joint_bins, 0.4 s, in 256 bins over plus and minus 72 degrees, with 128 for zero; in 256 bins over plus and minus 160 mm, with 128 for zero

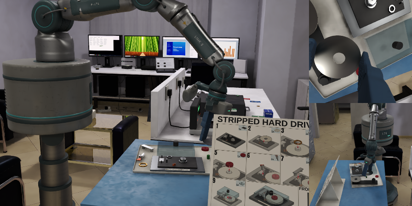R joints 37 74 64 -6 54 -61, 522 -394 72, -23 6 -97, -46 87 16, 79. Torso joints 345. Base. Camera -5 -1391 450, 31 92 -22, 95 -32 1

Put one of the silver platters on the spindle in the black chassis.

141 119 153 131 113 139 199 128 128 128 128
